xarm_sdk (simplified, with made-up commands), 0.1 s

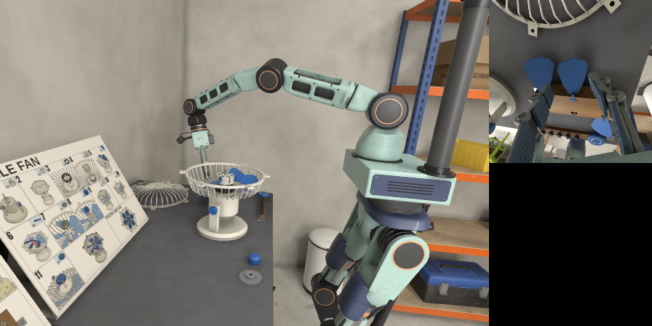R 594 -159 78, -26 20 -94, 20 -94 -26, 59. Base. Camera 369 941 449, 7 -96 -26, -99 -10 7
arm.set_servo_cartesian([594.5, -158.5, 77.5, -164.7, 11.7, 15.4])
arm.set_gripper_position(363)
base.move(0.0, 0.0, 0.0)

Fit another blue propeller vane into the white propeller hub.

arm.set_servo_cartesian([595.1, -158.4, 77.5, -164.6, 11.7, 15.4])
base.move(0.0, 0.1, 0.0)
